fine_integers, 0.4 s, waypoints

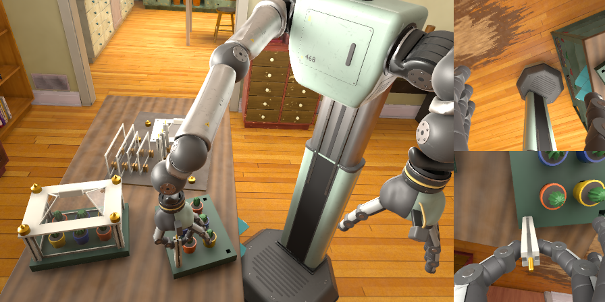R 649 0 136, -4 2 -100, -94 35 4, 10, tips 0 -14 143, 23 78 145, 0 13 146, -23 78 145. L 447 383 377, -1 0 -100, 40 -92 0, 126, tips 0 76 145, 23 -74 147, 0 -74 147, -23 -74 147. Base. Camera 931 440 847, -56 -56 -61, -74 67 6
64933,31,13640,17776,-25601,-562,988,0,-1425,14330,2303,7757,14486,0,1332,14561,-2303,7831,14495,44718,38348,37748,-30724,-6471,83,12610,0,7574,14486,2303,-7408,14653,0,-7408,14653,-2303,-7408,14653,0,0,0

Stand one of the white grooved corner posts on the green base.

64794,30,11538,17779,-25572,-561,0,0,1816,12282,2303,7799,14486,0,-3475,10773,-2303,7849,14498,44794,38360,37726,-30716,-6469,97,12610,0,7576,14485,2303,-7410,14652,0,-7410,14652,-2303,-7410,14652,5,-13,-2
